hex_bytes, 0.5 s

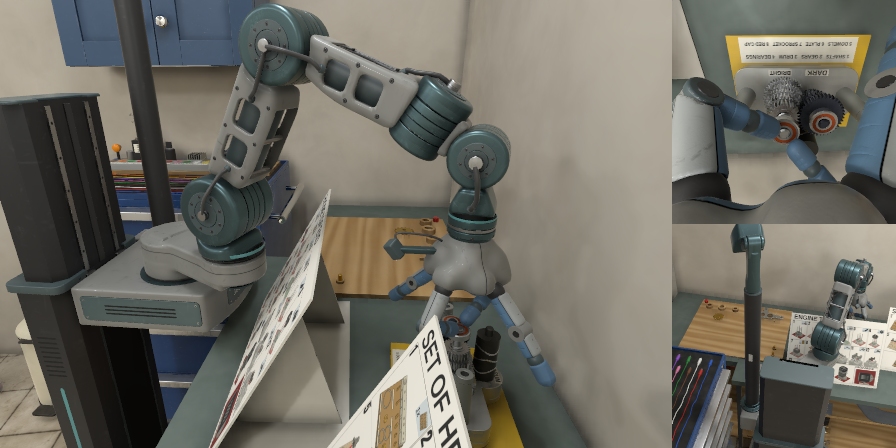R 173 359 484, 0 100 0, 78 0 62, 17, tips 0 -18 127, 123 0 140, 0 17 127, -122 0 139. Base. Camera 1292, 0 36 93, 100 0 0

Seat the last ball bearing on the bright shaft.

802804909800800800E2C800800800800800800800818817800800800800800800
